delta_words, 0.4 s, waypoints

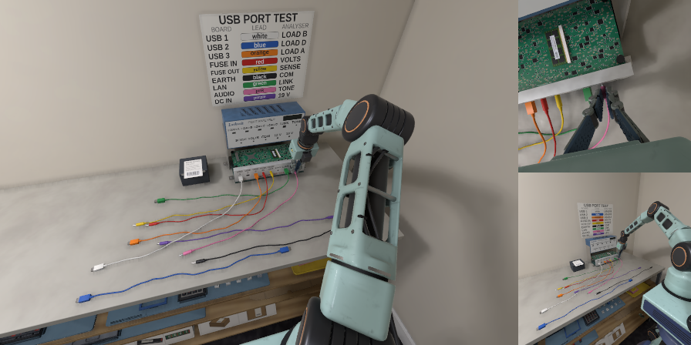R 161 648 748, -8 95 29, 97 0 24, 9. Base. Camera 1554, 0 67 74, 100 0 0

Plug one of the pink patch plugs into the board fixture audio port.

R left 4 up 1 away 14 tipaway 2 close 8 B500500500
